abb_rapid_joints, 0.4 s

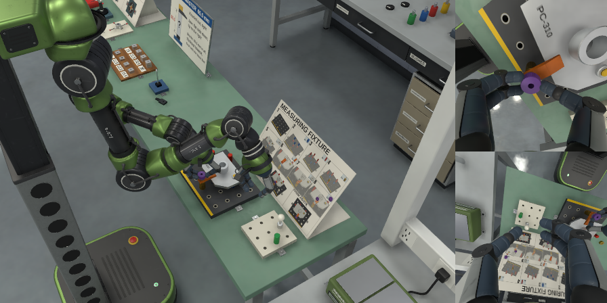R joints 29 4 123 -24 -95 -149, 422 -464 318, 0 0 -100, -36 93 0, 28, tips 0 -23 146, 12 22 146, -12 22 147. L joints -53 8 78 -17 -50 -153, 397 -161 84, -1 1 -100, 84 -54 -1, 21, tips 0 20 129, 12 -18 131, -12 -17 130. Torso joints 791. Base. Camera -77 -1159 1367, 35 60 -72, 86 -50 0
T_ROB_R: MoveAbsJ [29.2,4.5,123.4,-24.1,-94.5,-149.5], vmax, fine, tool0;
T_ROB_R: g_MoveTo 28.1;
T_ROB_R: Set_thumb [0.0,-23.1,145.9];
T_ROB_R: Set_index [11.5,21.9,146.5];
T_ROB_R: Set_middle [-11.5,22.2,146.9];
T_ROB_L: MoveAbsJ [-53.3,8.1,78.4,-17.3,-50.1,-152.6], vmax, fine, tool0;
T_ROB_L: g_MoveTo 20.6;
T_ROB_L: Set_thumb [0.0,20.0,128.9];
T_ROB_L: Set_index [11.5,-18.4,130.6];
T_ROB_L: Set_middle [-11.5,-16.9,130.1];
Set_torso [791.2];
Set_base [0.0,0.0,0.0];

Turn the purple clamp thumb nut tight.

T_ROB_R: MoveAbsJ [29.1,4.5,123.5,-24.2,-94.6,-149.4], vmax, fine, tool0;
T_ROB_R: g_MoveTo 28.0;
T_ROB_R: Set_index [11.5,22.0,146.4];
T_ROB_R: Set_middle [-11.5,22.4,146.8];
T_ROB_L: MoveAbsJ [-54.6,8.6,77.8,-24.8,-53.5,-139.5], vmax, fine, tool0;
T_ROB_L: g_MoveTo 18.1;
T_ROB_L: Set_thumb [0.0,19.6,128.4];
T_ROB_L: Set_index [11.5,-18.0,130.0];
T_ROB_L: Set_middle [-11.5,-17.0,129.7];
Set_base [0.1,0.2,0.0];
